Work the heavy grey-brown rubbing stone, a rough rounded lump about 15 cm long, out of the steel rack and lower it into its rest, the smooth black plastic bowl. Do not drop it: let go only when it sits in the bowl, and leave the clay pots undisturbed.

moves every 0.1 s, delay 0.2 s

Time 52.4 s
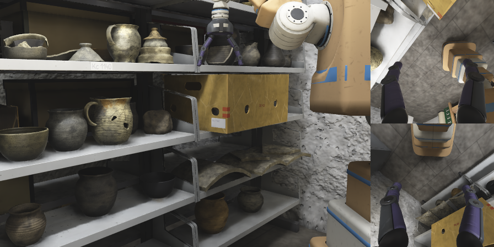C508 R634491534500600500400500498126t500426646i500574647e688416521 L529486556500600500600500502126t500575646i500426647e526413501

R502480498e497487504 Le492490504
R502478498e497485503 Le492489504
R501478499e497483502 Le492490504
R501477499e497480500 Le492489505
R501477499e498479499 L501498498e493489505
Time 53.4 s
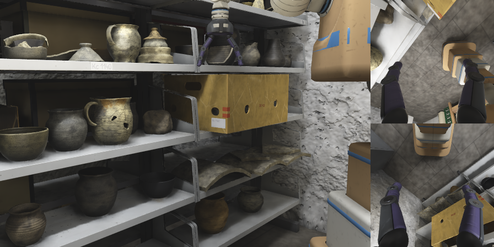C508 R634471534500600500400500498126t500426646i500574647e687399523 L529486556500600500600500502126t500575646i500426647e519402503

R501489499e498490500 L501498499e499495504
R501491499e499493500 L501497499e499497503
hold
R502497498
R502498498
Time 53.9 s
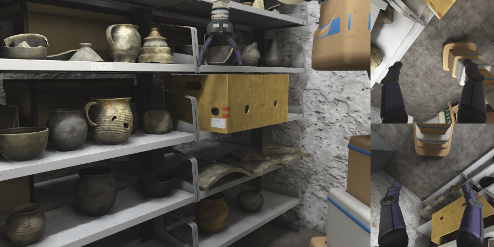C508 R634464534500600500400500498126t500426646i500574647e687392523 L529486556500600500600500502126t500575646i500426647e517399505

hold
hold
L500500499502500500500
L499503500504500500500
L496508501506500500500
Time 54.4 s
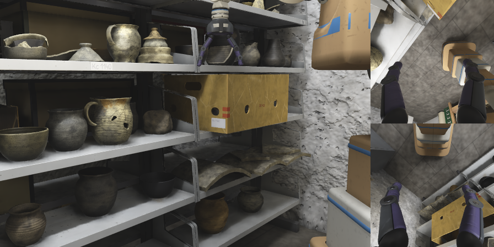C508 R634464534500600500400500498126t500426646i500574647e687392523 L529486556500600500600500502126t500575646i500426647e517399505

L493512502509499500500
L490516503512498500500
L489519504515496499500
L488521505517492498500
L487523506518488497500
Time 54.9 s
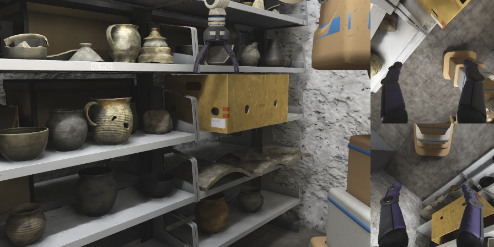C508 R634464534500600500400500498126t500426646i500574647e687392523 L525493558500599515600499504126t500575646i500426647e510404499

L486525506519484495500
L486525505520480493500
L486524504521475490500
L486524502521471487500
L487523500521468484500
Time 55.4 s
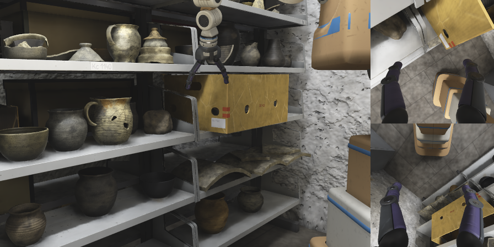C508 R634464534500600500400500498126t500426646i500574647e687392523 L518506563500589546595485528126t500575646i500426647e497421486

L488520499520467482500e498554461
L489517498519465480500e504546467
L489514497517465479500
L490513497517465477500
L490511496517466477500
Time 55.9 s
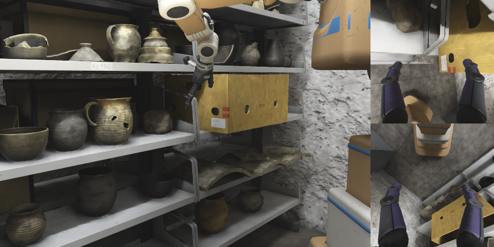C508 R634464534500600500400500498126t500426646i500574647e687392523 L511517564490570571555444563126t500575646i500426647e493449467

L491510496517466476500
L492508496517467476500
L493507496517468475500
L492507496518468475500
L492506496518469475500
